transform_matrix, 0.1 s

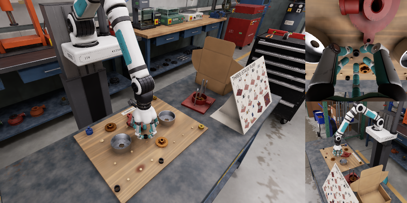R 618 -31 44, 4 0 -100, 81 59 3, 42, tips 0 -28 146, 28 -10 146, 17 22 147, -18 24 146, -28 -9 146. Base. Camera 1030 -377 609, -59 56 -59, 68 73 1
matrix: -0.588 0.808 0.039 0.618 0.808 0.589 -0.002 -0.031 -0.025 0.030 -0.999 0.044; gripper: 0.042; thumb: 0.000 -0.028 0.146; index: 0.028 -0.010 0.146; middle: 0.017 0.022 0.147; ring: -0.018 0.024 0.146; little: -0.028 -0.009 0.146
base: 0.000 0.000 0.000

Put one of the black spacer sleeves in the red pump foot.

matrix: -0.592 0.806 0.005 0.620 0.806 0.592 0.002 -0.031 -0.001 0.005 -1.000 0.029; gripper: 0.034; thumb: 0.000 -0.024 0.146; index: 0.025 -0.008 0.146; middle: 0.014 0.018 0.147; ring: -0.016 0.021 0.146; little: -0.024 -0.008 0.146
